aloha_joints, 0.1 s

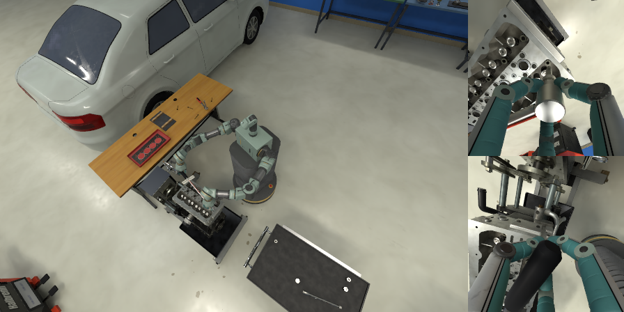R joints 82 24 -51 72 112 -140 -93, 657 -215 1014, 26 -3 -97, -97 -4 -26, 4, tips 0 -10 146, 9 5 147, -9 5 146. L joints 107 26 -98 69 130 -108 -11, 640 195 1035, 17 5 -98, -4 100 4, 15, tips 0 21 146, 12 -5 145, -12 -5 145. Torso joints 323. Base. Camera 647 703 2515, -25 -43 -87, -78 62 -9
[1.862, 0.446, -1.715, 1.200, 2.267, -1.885, -0.187, 0.11, 0.000, 0.021, 0.146, 0.012, -0.005, 0.145, -0.012, -0.005, 0.145, 1.423, 0.420, -0.896, 1.255, 1.951, -2.445, -1.627, 0.03, 0.000, -0.010, 0.146, 0.009, 0.005, 0.147, -0.009, 0.005, 0.146, 0.323, 0.000, 0.000, 0.000]

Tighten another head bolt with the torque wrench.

[1.865, 0.447, -1.716, 1.201, 2.270, -1.888, -0.182, 0.18, 0.001, -0.014, 0.123, -0.020, 0.018, 0.113, 0.012, 0.018, 0.122, 1.426, 0.422, -0.898, 1.257, 1.957, -2.447, -1.619, 0.01, -0.001, -0.006, 0.145, 0.009, 0.005, 0.146, -0.008, 0.000, 0.145, 0.323, 0.000, 0.000, 0.000]
